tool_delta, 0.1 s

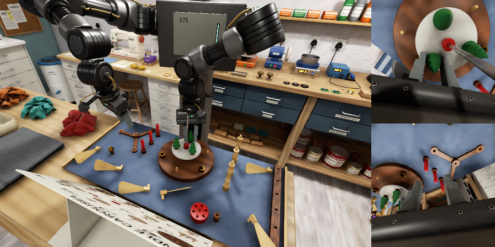R -209 406 561, 20 96 22, -74 0 67, 44. L 33 495 576, 2 98 -21, -100 0 -10, 27. Camera 587, 2 59 81, 100 -3 0

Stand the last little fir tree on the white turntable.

R500500500 L500499501500500500516
